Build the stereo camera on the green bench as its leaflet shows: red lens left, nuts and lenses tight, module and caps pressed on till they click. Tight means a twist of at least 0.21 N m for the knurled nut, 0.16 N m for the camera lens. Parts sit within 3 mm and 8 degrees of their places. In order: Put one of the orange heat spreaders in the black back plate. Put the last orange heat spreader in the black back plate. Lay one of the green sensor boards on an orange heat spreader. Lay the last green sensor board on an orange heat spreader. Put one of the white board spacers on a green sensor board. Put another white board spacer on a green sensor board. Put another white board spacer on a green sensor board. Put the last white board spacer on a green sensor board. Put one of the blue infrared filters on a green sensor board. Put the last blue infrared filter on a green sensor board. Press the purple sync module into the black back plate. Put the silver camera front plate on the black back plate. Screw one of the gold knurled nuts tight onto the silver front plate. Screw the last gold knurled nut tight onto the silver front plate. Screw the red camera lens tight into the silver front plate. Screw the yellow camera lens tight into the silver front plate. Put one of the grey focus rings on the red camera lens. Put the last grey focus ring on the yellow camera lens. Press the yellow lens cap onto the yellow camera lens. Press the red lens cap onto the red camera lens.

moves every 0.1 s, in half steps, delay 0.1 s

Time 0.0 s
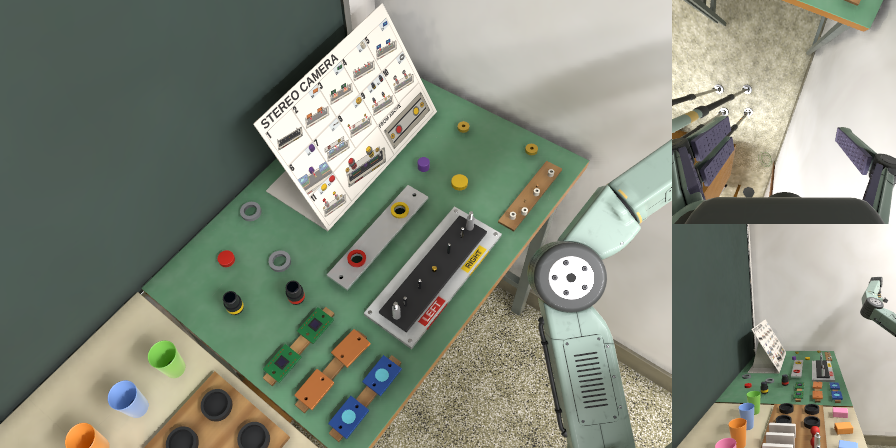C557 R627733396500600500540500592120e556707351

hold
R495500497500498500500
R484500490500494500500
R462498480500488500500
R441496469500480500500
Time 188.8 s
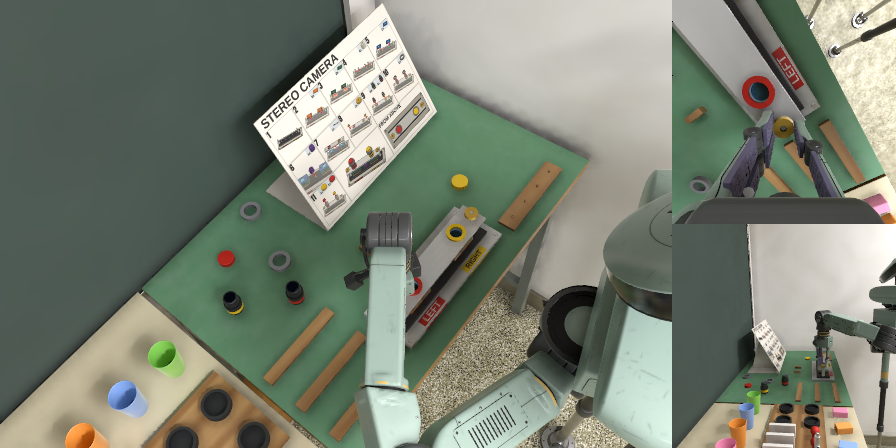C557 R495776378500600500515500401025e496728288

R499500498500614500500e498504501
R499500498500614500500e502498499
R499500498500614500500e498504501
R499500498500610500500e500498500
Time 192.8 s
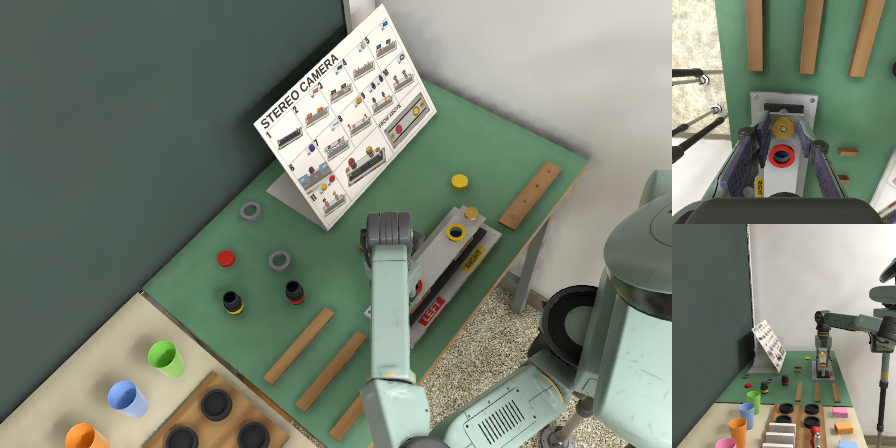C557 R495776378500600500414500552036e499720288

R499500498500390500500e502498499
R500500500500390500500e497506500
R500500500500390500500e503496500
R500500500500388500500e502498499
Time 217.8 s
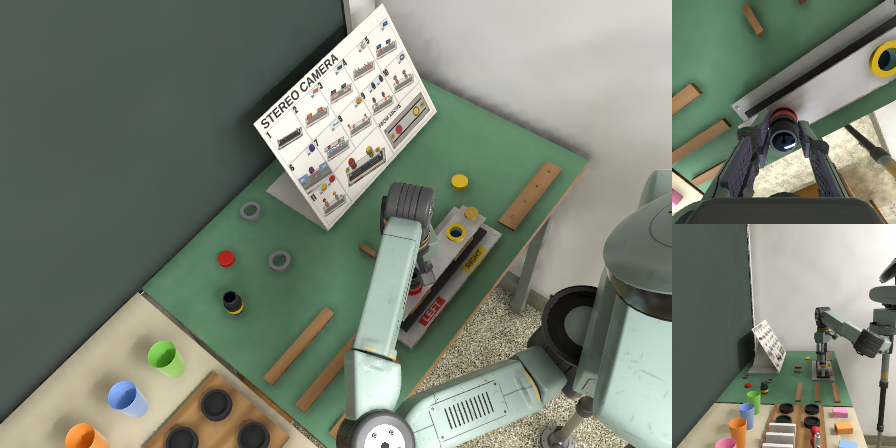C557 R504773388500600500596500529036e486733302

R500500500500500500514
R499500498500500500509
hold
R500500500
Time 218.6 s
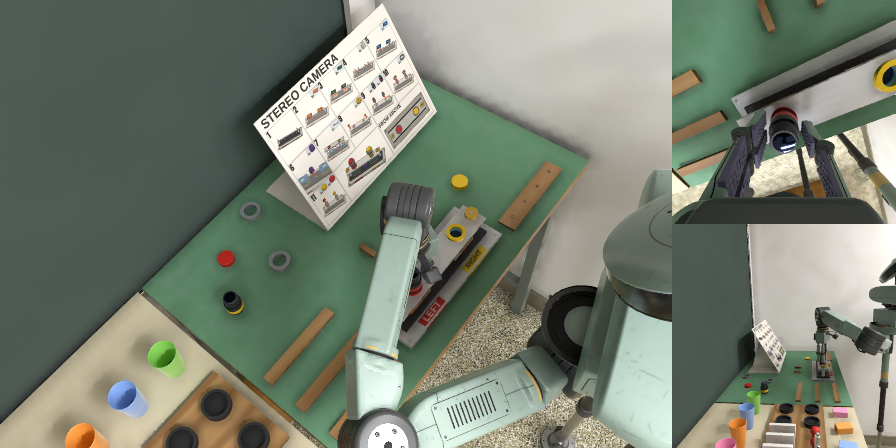C557 R504773388500600499586500551045e487731302

R500500500502388499500
R500500500503390500500e525458489
R500500500501390502500e516472494
R500500500500390500500e503496500
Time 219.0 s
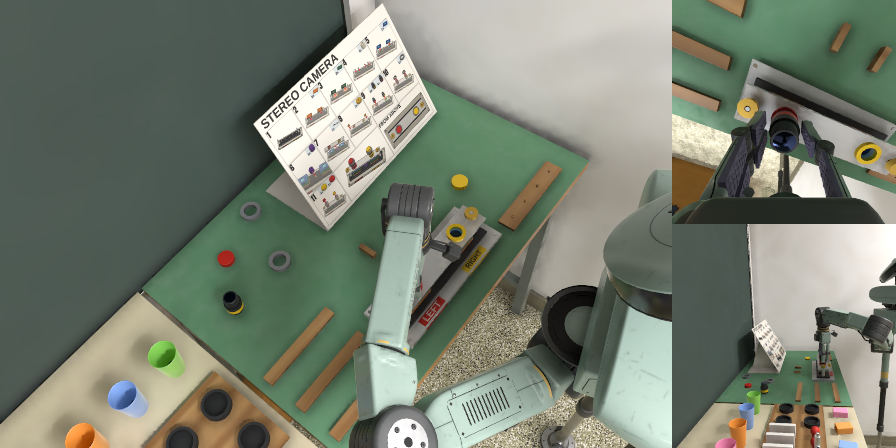C557 R504772388500600500519500598045e492719298

R500500500500388500500e496508501
R500500500500390500500e500500500
R501500502502390499500e500500500
R498500501502390499500e497506503
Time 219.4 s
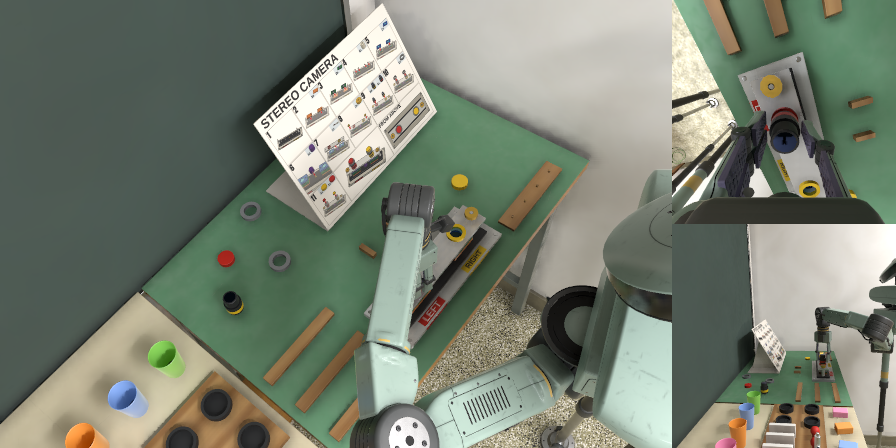C557 R504773388500600500439500579045e493718299

R498500501500390500500e498502501
R500500500500390500500e501498502
R500500500500388500500e496508501
R500500500500386500500e496506501
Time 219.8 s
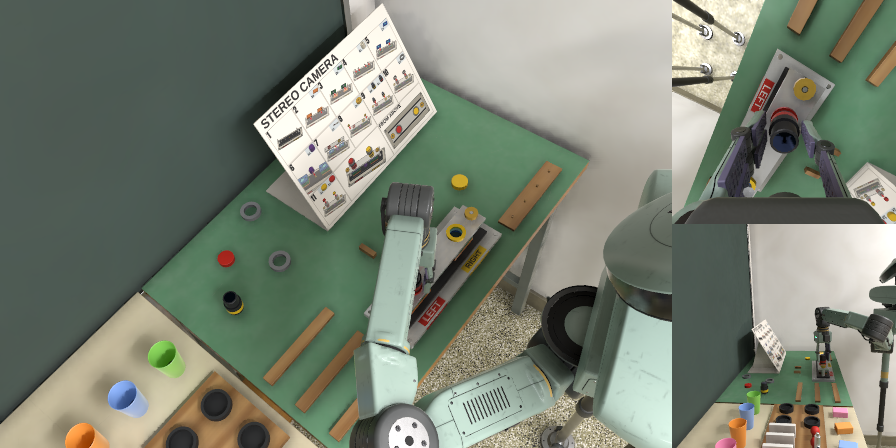C557 R504772388500600500400500508045e493719299

R500500500500390500500e503494500
R500500500500390500500e503494500
R500500500500390500500e502498499
R499500498500390500500e502500499
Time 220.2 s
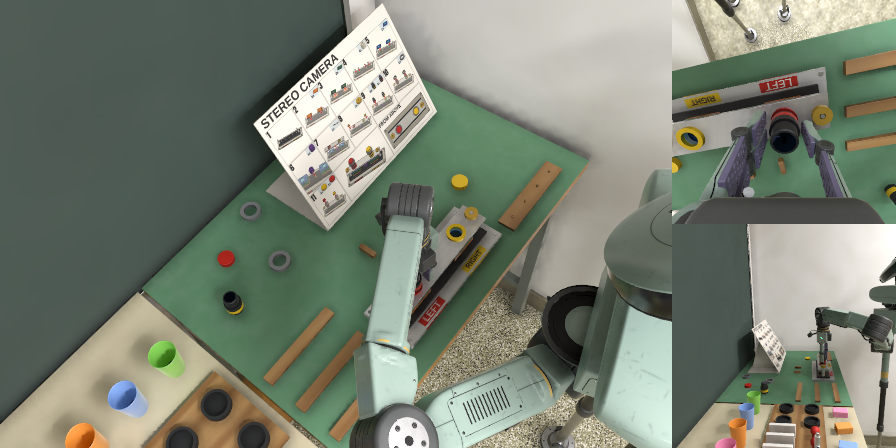C557 R504773388500600500427500431045e492719299

R499500498500388500500e498504501
R500500500500392500500e498504501
R500500500500390500500e502498499
R500500500500388500500e500500500
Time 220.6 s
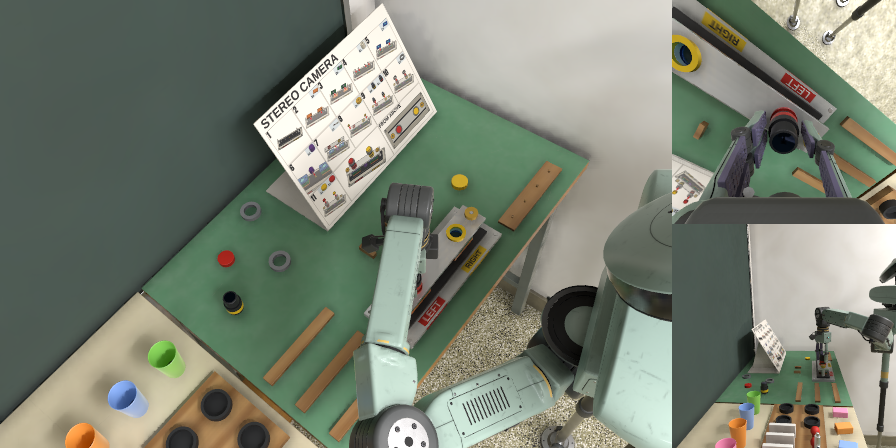C557 R504773388500600500503500400045e492719299

R500500500500394500500e506488498
R500500500500416500500e509484498
R500498500500442500481e497504500
R500500500500468500500
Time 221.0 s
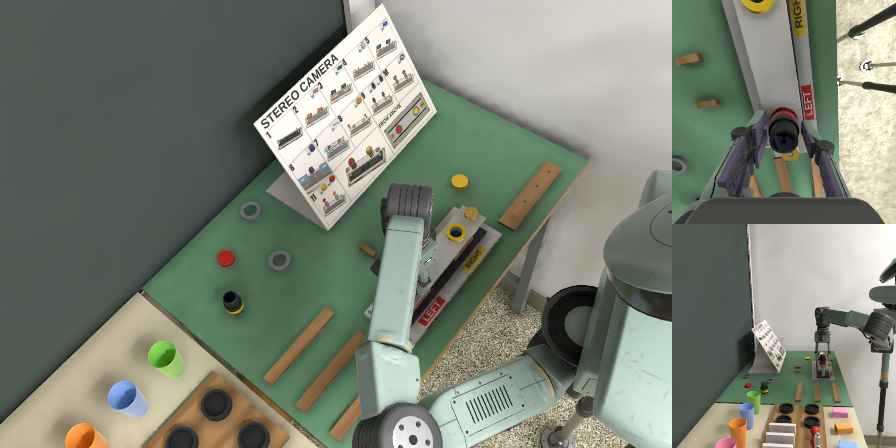C557 R504772388500600500567500426045e494717298

hold
hold
hold
hold
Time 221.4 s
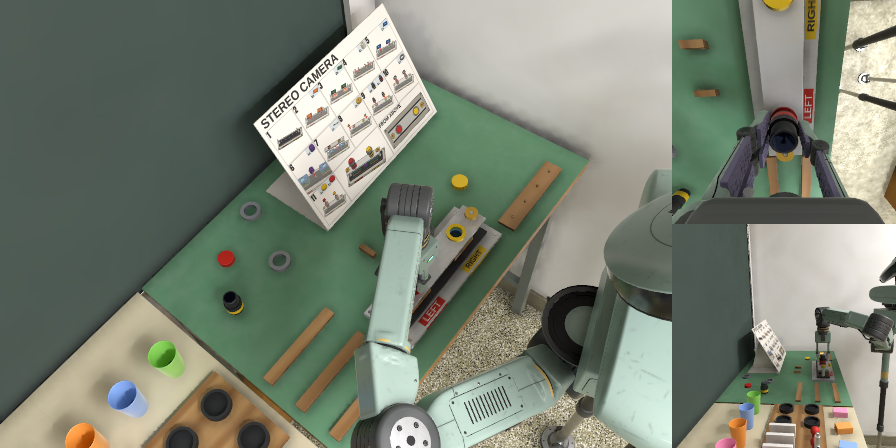C557 R504773388500600500574500432036e493718298

hold
hold
R500500500500508500500
R500500500500546500500e483532504
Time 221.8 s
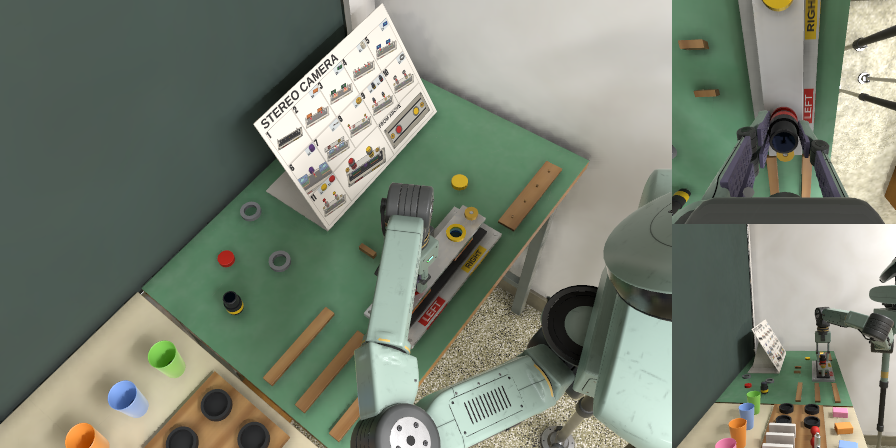C557 R504773388500600500573500432036e493718298

R500500500500588500500
R500500500500608500500
R500500500500612500500e485532507
R501500502500612500500e497508503
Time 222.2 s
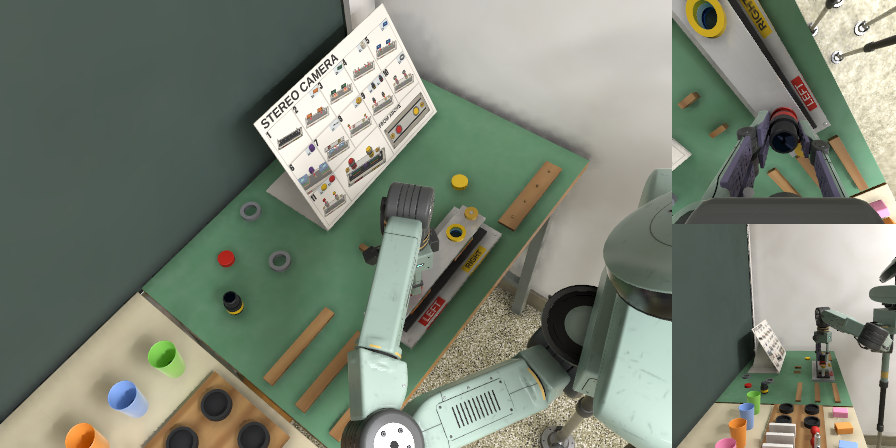C557 R504773388500600500517500401036e488727300

R501500502500612500500e498504501
R501500502500612500500e500500500
R500500500500612500500e500500500
R502500499500612500500e500500500
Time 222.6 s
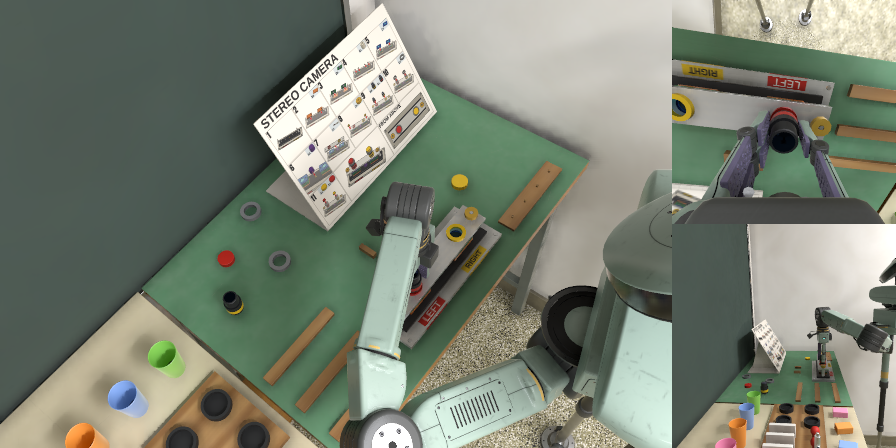C557 R504773388500600500437500422036e488728301

R502500499500610500500e501498502
R502500499500610500500e500502500
R502500499500612500500e502498499
R502500499500610500500e501498502
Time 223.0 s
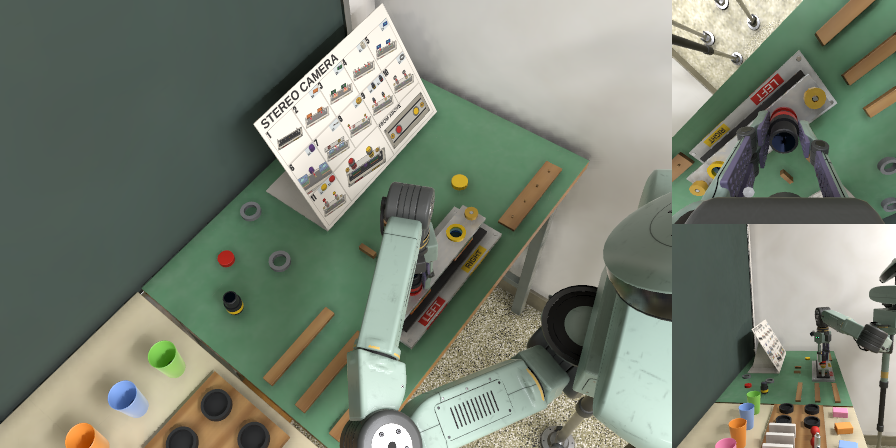C557 R504773388500600500400500506036e488728301

R502500499500610500500e498504501
R502500499500612500500e501498502
R502500499500612500500e500500500
R502500499500612500500e498504501
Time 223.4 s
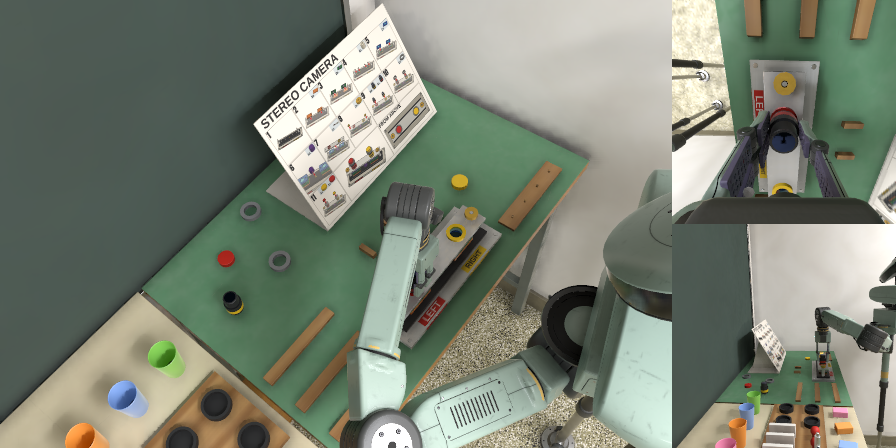C557 R504773388500600500429500570036e488728301

R500500497500612500500e503496497
R500500497500610500500e500502500
R500500497500610500500e500502500
R500500497500614500500e503494497
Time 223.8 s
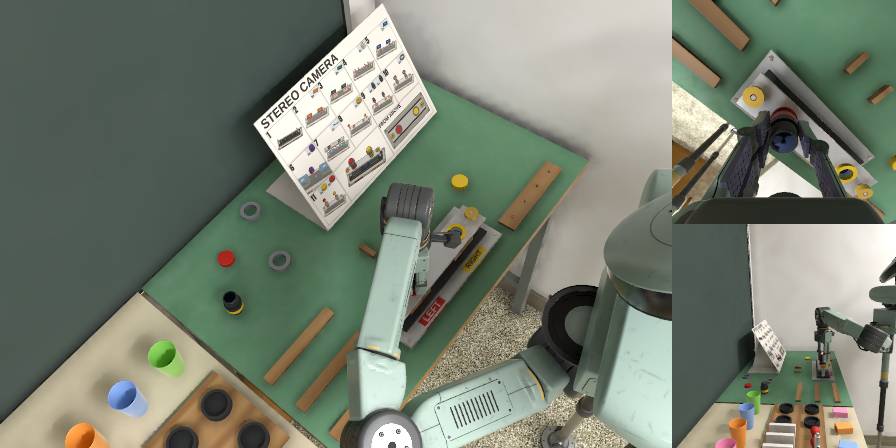C557 R504773388500600500506500600036e488729301

R499500498500610500500e498504501
R499500498500612500500e500502500
R499500498500608500500e497508503
R499500498500584500500e502498499
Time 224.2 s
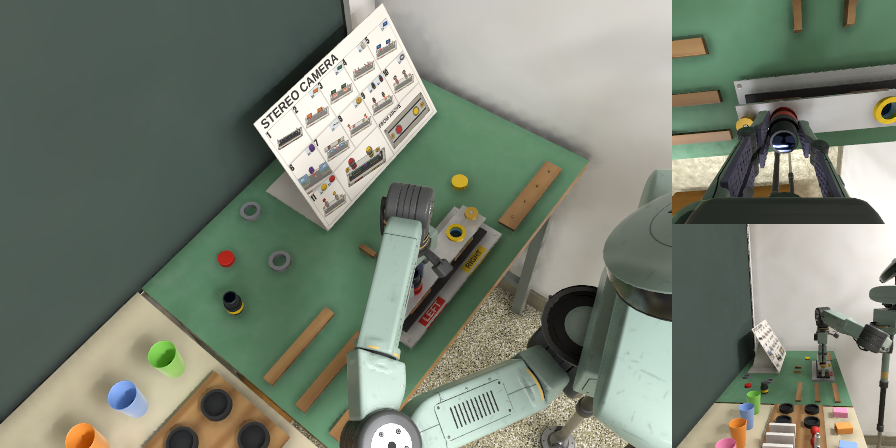C557 R504773388500600500578500562036e488729301

R499500498500558500500e503496497
R500500500500530500500
hold
hold
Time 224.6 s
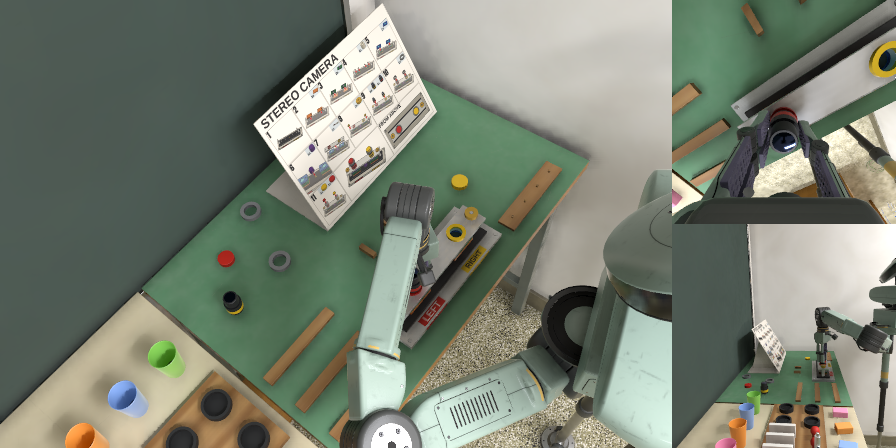C557 R504773388500600500596500529036e488729301

R500500500500500500514
R499500498500500500509
hold
R500500500
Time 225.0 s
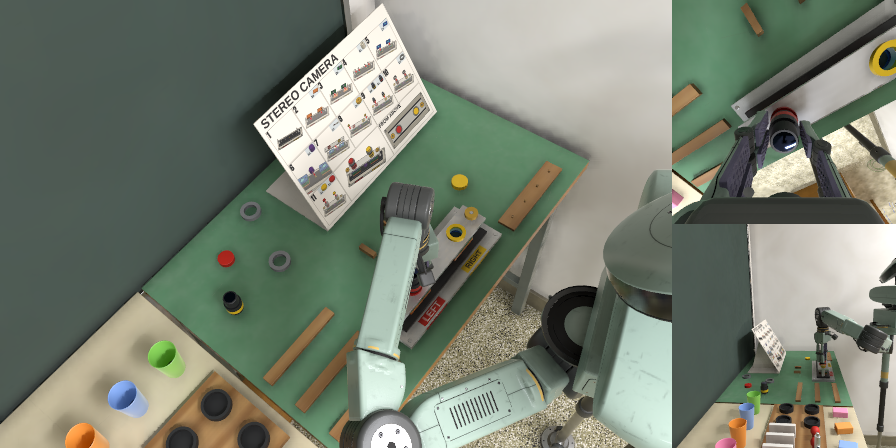C557 R504773388500600500596500529043e488729301

R501500502500492500500
R501500502500454500500
R500500500500412500500e525448486
R500498500500394500500
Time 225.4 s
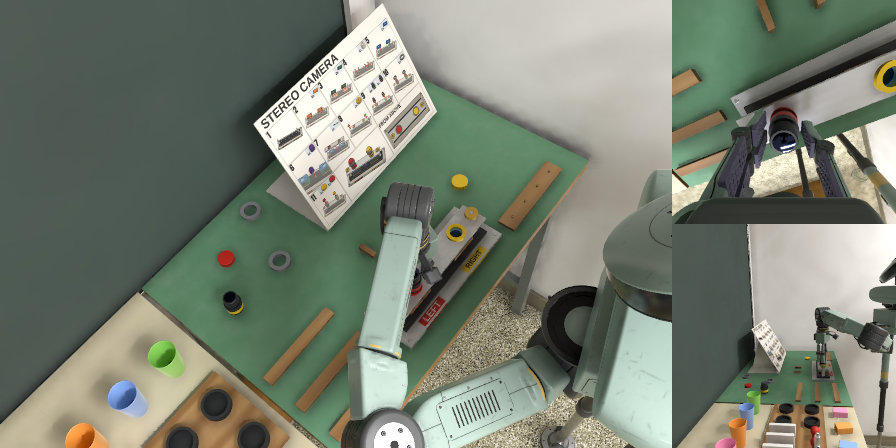C557 R504773388500600500586500552045e488727300

R500498500500390500500e516468491
R500500500501390502500e505494496
R500502500501390502500e503498497
R500500500500390500500e499502498
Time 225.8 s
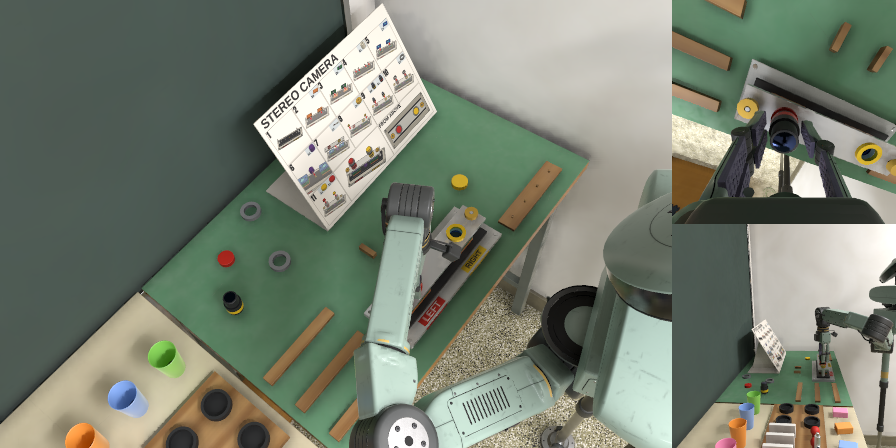C557 R504773388499600500519500598045e492719299

R501500502502390499500e496508501
R501500502502388499500e500502500
R500500500500388500500e500500500
R500500500500390500500e500498500
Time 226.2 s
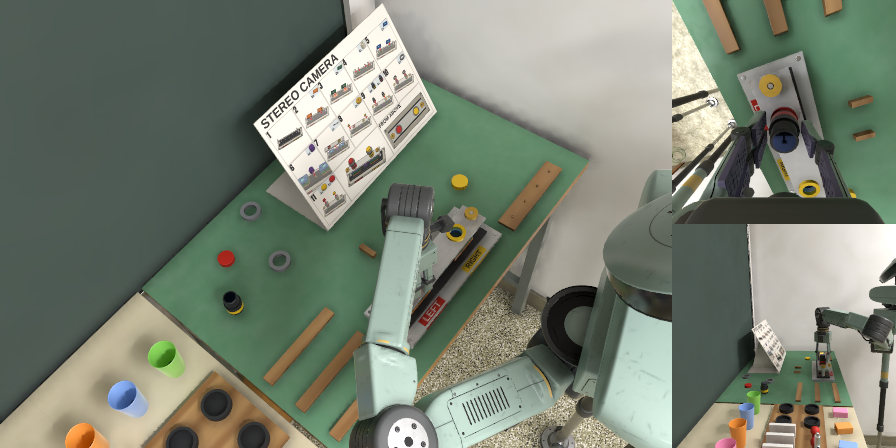C557 R504773388500600500439500579045e492719299

R500500500500390500500e503494500
R500500500500390500500e500500500
R500500500500390500500e497506500
R498500501500390500500e500500500
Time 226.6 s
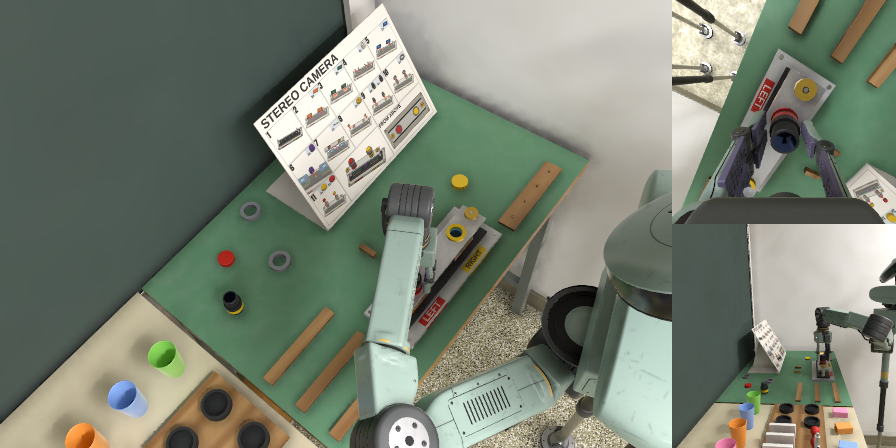C557 R504773388500600500400500509045e493719299

R498500501500388500500e500500500
R499500498500388500500e497506500
R499500498500390500500e499502498
R500500500500388500500e500498500
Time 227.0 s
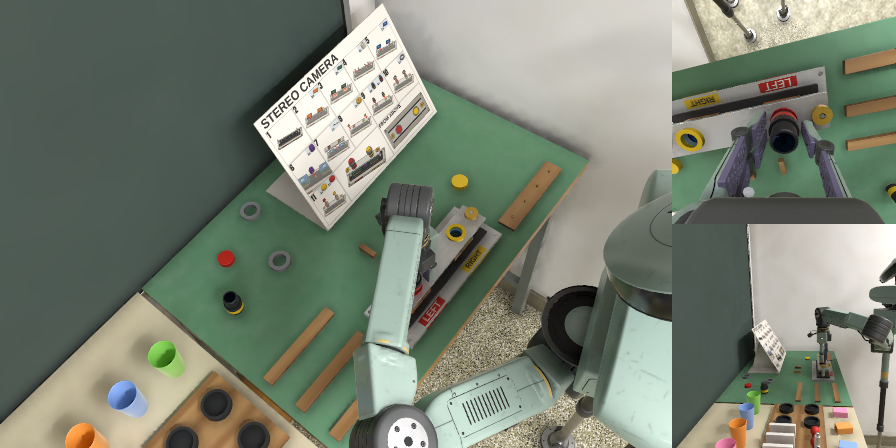C557 R504773388500600500427500431045e492719299

R500500500500388500500e502498499
R500500500500388500500e504494499
R500500500500390500500e502498499
R500500500500390500500e496506501
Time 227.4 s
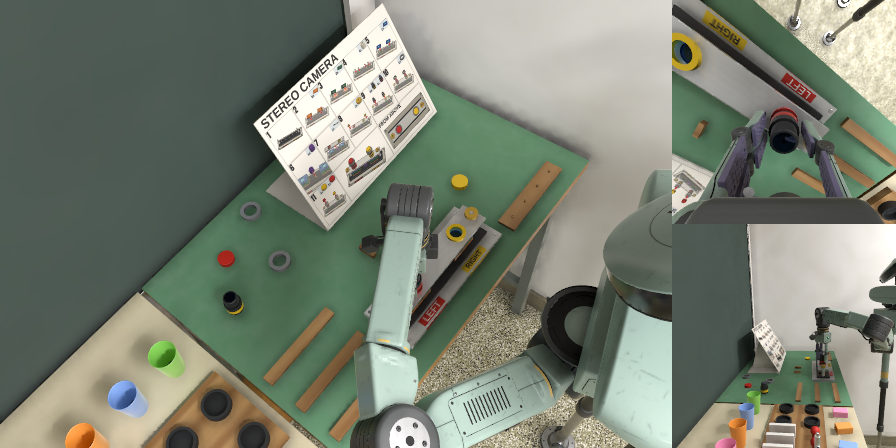C557 R504773388500600500503500400045e493718298

R500500500500392500500e503494497
R500500500500414500500
R502500499500442500481e509486498
R500498500500470500500
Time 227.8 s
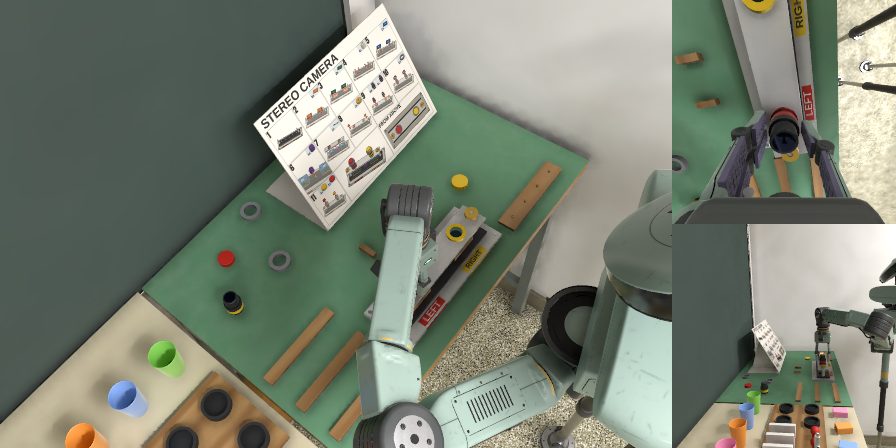C557 R504773388500600500567500426045e494716298

Re496508501
R500500500
hold
hold
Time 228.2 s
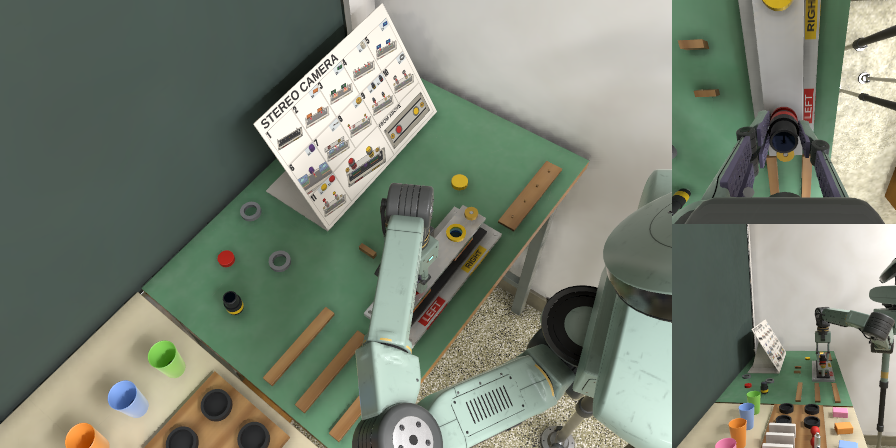C557 R504773388500600500573500432036e494717298

hold
hold
R500500500500508500500
R500500500500546500500
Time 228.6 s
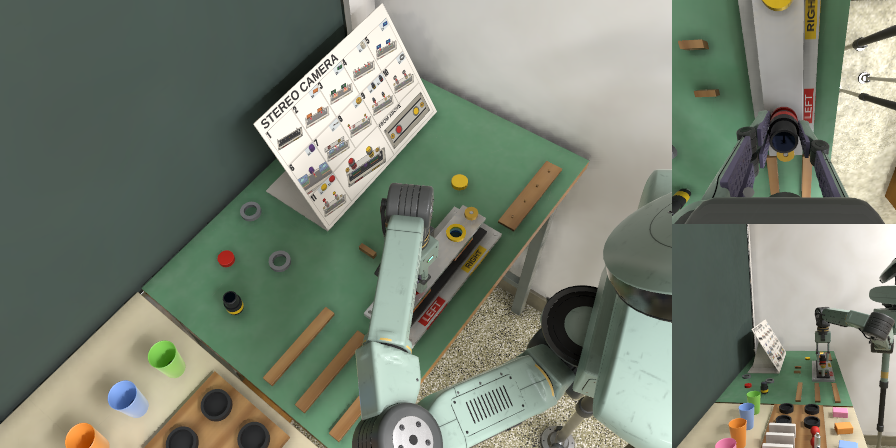C557 R504773388500600500573500431036e494717298

R500500500500588500500
R500500500500606500500
R500500500500610500500
R500500500500610500500e487528509
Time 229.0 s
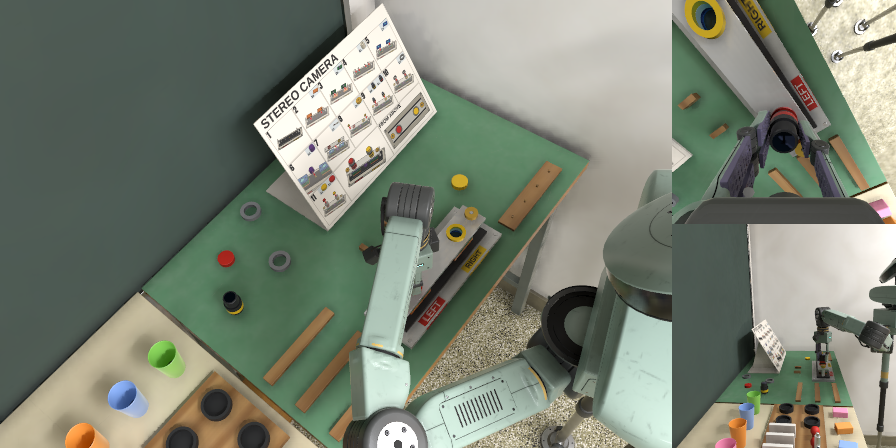C557 R504773388500600500516500401036e489725300

R501500502500610500500e500498500
R501500502500610500500e500500500
R500500500500610500500e500502503
R502500499500612500500e504492499
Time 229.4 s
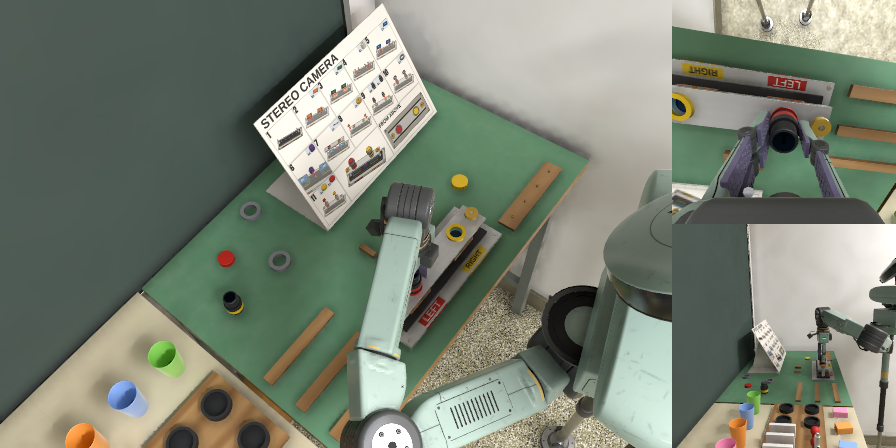C557 R504773388500600500438500422036e488728301

R502500499500612500500e498504501
R502500499500610500500e498504501
R502500499500610500500e503494500
R502500499500610500500e500502503
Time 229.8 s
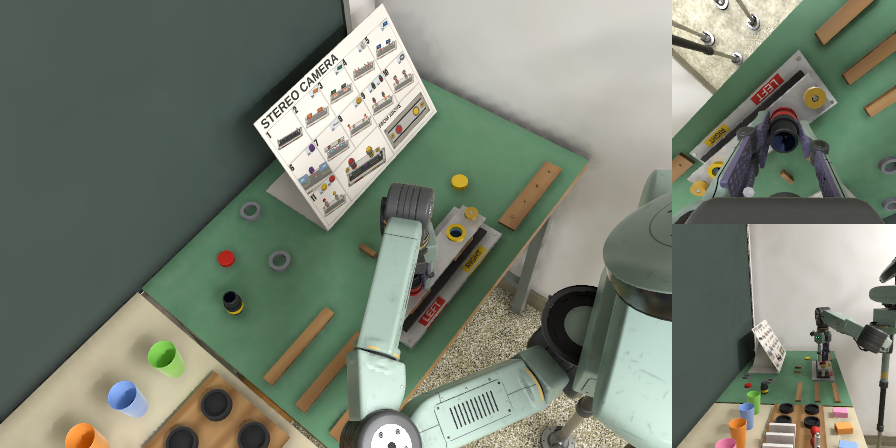C557 R504773388500600500400500495036e488729301

R502500499500610500500e502498499
R502500499498610501500e501494502
R502500499498610501500e498500501
R502500499500610500500e500500500
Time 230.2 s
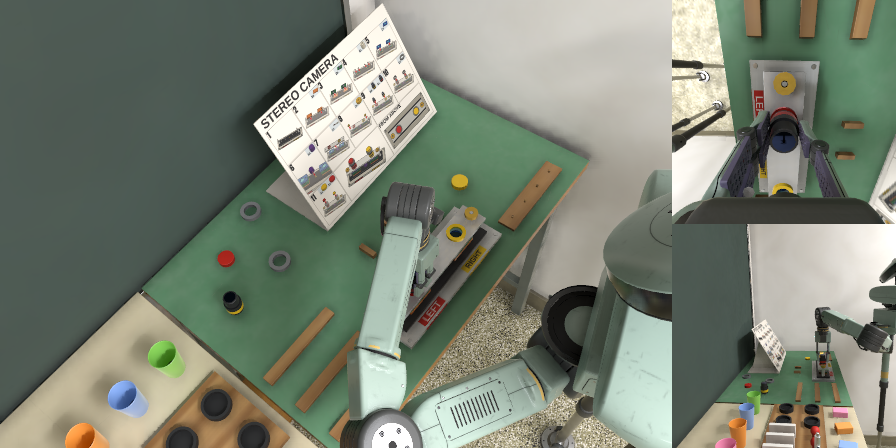C557 R504773388500600500430500571036e488728301

R500500497500612500500e502500499
R500500497500612500500e502500499
R500500497500612500500e502500499
R499500498500608500500e499504498
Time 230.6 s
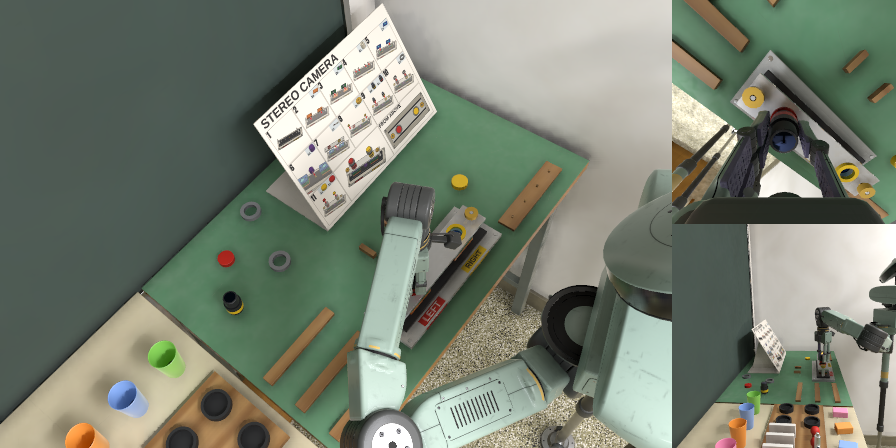C557 R504773388500600500506500600036e488728301

R499500498500610500500e502500499
R499500498500610500500e500502500
R499500498500608500500e498504501
R499500498500584500500
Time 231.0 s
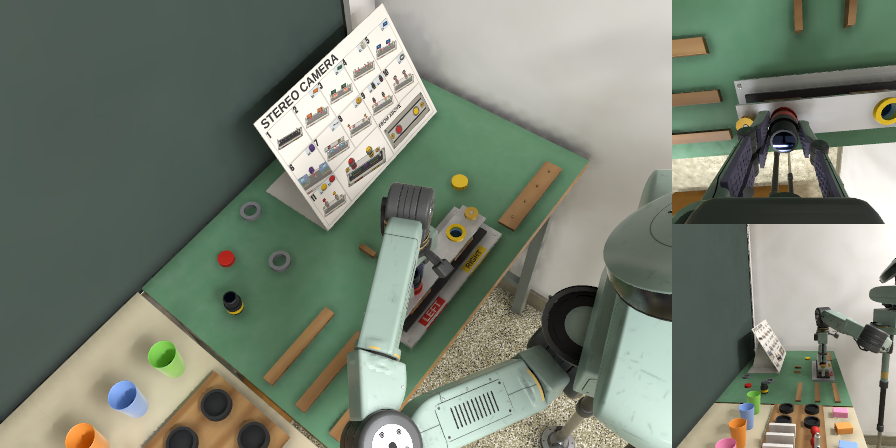C557 R504773388500600500578500562036e488729300

R500500500500558500500
R500500500500532500500
hold
R500500500500502500500
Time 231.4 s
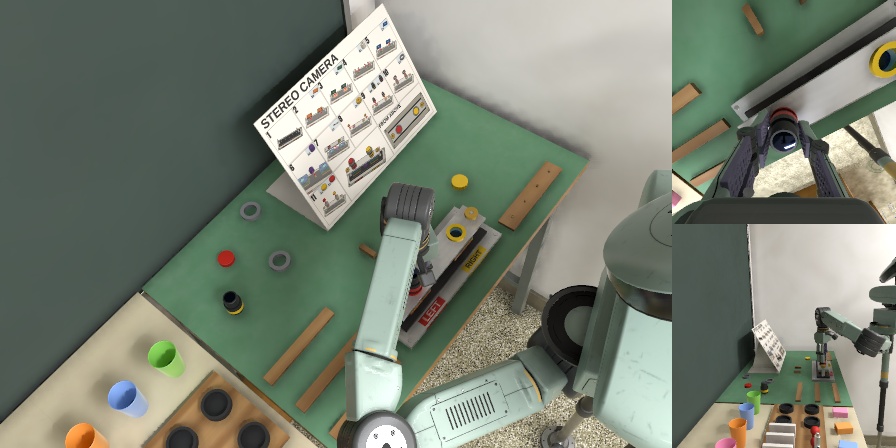C557 R504773388500600500596500530036e486732302

hold
R500500500500500500514
R500500500500500500509
hold
hold
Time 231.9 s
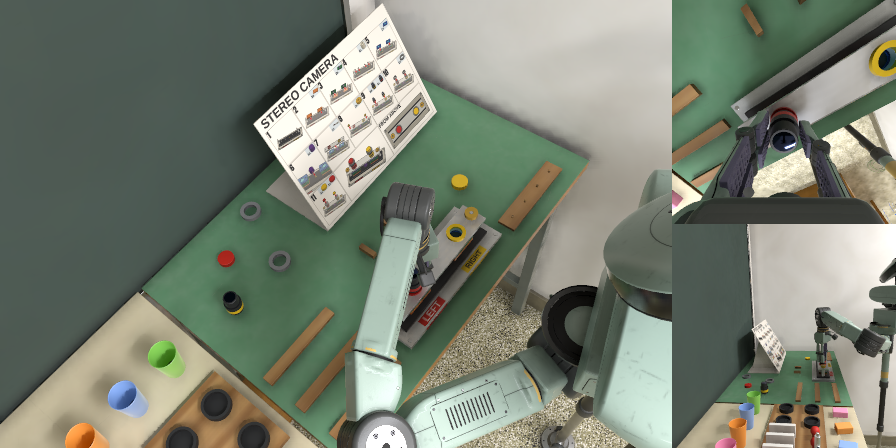C557 R504773388500600500596500529041e486733302

R500500500500492500500
R500500500500452500500e513470491
R500500500500412500500
R500500500500392500500
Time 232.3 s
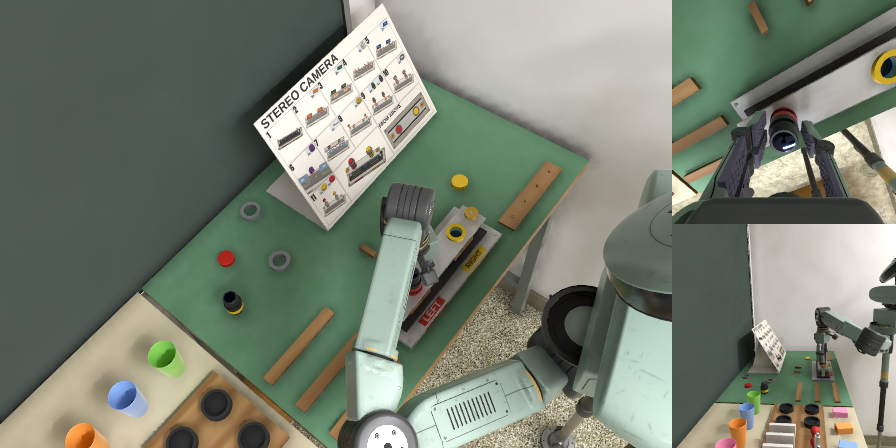C557 R504773388500600500590500543045e487730301

R500500500500388500500
R500500500500392500500e516468491
R500500500500392500500e503494497
R500500500502390499500e505494496
